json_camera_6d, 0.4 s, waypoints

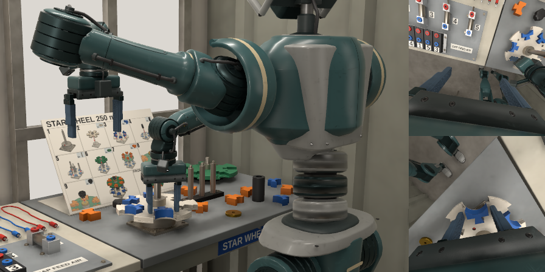R -107 188 1456, -1 98 18, -96 4 -27, 59. L -246 -15 1256, -1 98 18, 71 -12 70, 110. Base. Camera 527, 1 -98 -18
{"right": {"position": [-0.107, 0.188, 1.456], "rotation": [0.274, 0.181, -0.945, -0.962, 0.038, -0.272], "gripper": 0.059}, "left": {"position": [-0.246, -0.015, 1.256], "rotation": [-0.708, -0.132, 0.694, 0.706, -0.116, 0.698], "gripper": 0.110}, "base": [0.000, 0.000, 0.000]}

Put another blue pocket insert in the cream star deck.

{"right": {"position": [-0.082, 0.124, 1.464], "rotation": [0.274, 0.182, -0.944, -0.962, 0.036, -0.272], "gripper": 0.059}, "left": {"position": [-0.246, -0.015, 1.256], "rotation": [-0.708, -0.133, 0.694, 0.706, -0.116, 0.698], "gripper": 0.110}, "base": [0.000, 0.000, 0.000]}
